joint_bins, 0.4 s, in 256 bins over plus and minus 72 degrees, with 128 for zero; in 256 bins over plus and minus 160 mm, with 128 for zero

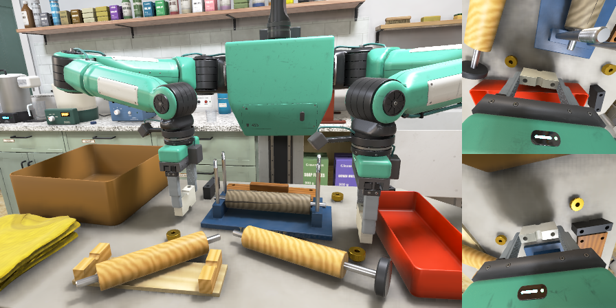R joints 99 47 -105 115 -88 80 -16, 516 -198 51, -1 0 -100, -99 11 1, 75. L joints 93 39 -97 101 -89 84 147, 587 169 51, -1 0 -100, -100 10 1, 75. Torso joints 607. Base. Camera 1138 32 334, -94 -18 -29, -17 98 -5

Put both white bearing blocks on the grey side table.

125 128 127 127 125 126 128 145 126 128 127 127 126 126 128 147 128 128 128 128
